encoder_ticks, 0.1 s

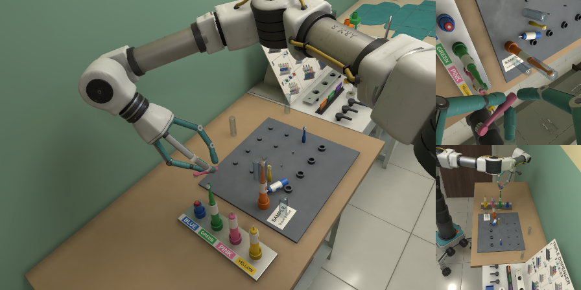R joints 101 68 -113 78 -75 114 11, 364 -453 1084, -59 6 -80, -81 1 59, 16, tips 0 -11 198, 17 10 200, -10 8 198. Torso joints 468. Base. Camera 283 50 1610, 8 -74 -67, -99 0 -11
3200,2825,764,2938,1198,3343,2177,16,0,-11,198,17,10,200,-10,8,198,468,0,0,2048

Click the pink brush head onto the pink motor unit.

3178,2940,779,2900,1176,3311,1898,0,0,-5,196,17,10,200,-5,1,196,468,0,0,2048
